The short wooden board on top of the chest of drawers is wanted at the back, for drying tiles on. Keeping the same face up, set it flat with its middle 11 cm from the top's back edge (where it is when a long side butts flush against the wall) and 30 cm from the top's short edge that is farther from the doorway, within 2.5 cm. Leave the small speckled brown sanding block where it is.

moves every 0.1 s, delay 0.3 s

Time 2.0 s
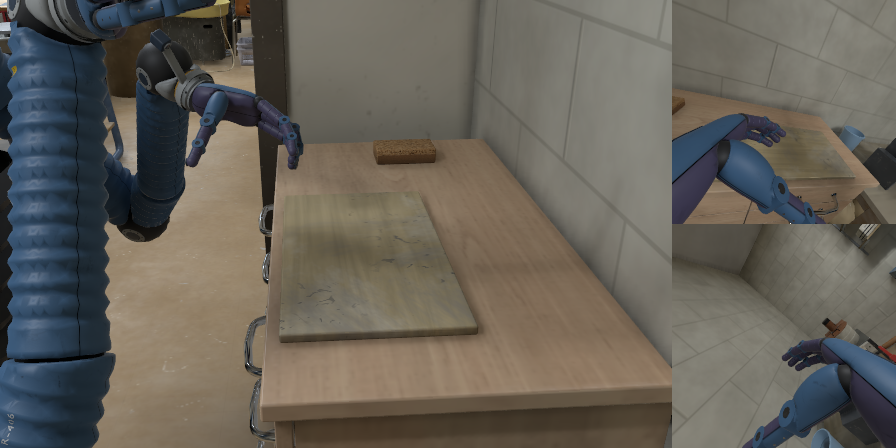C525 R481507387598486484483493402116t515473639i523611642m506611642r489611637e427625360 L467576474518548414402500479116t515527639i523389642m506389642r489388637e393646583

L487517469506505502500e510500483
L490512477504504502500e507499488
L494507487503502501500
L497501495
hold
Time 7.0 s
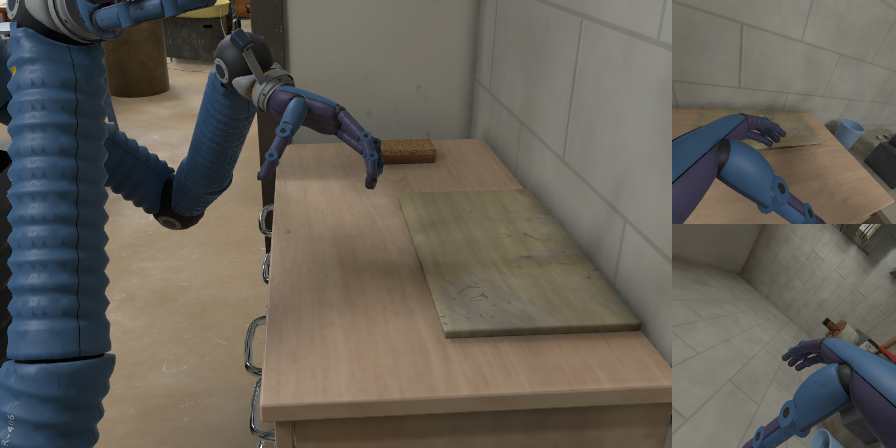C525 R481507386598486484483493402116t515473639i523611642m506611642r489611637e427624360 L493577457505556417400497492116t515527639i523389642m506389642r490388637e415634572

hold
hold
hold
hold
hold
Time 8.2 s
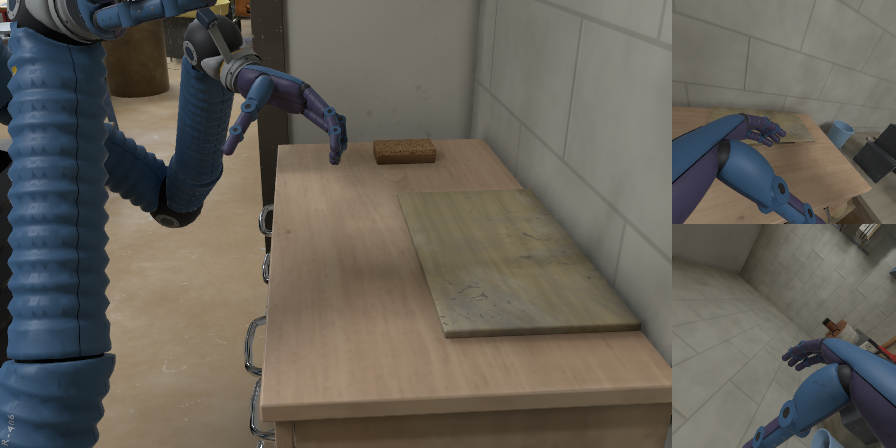C525 R481507386598486484483493402116t515473639i523611642m506611642r489611637e427625360 L481570462505553415400497492116t515527639i523389642m506389642r490388637e413634575

done
